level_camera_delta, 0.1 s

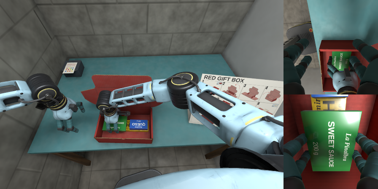R -144 651 278, 1 100 0, -3 0 -100, 78, tips 19 -46 131, 19 48 132, -19 48 132, -19 -46 132. L -289 509 232, 0 100 0, 2 0 100, 76, tips 19 46 131, 19 -46 131, -19 -46 131, -19 46 131. Base. Head -15 54. Camera 1510, 0 81 59, 100 0 0

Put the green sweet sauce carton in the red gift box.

R500516500500500500485t500524498i500460495m500459494r500540494 L500500500500500500501t500500500i500500500m500500500r500501500 B500500500 E501500
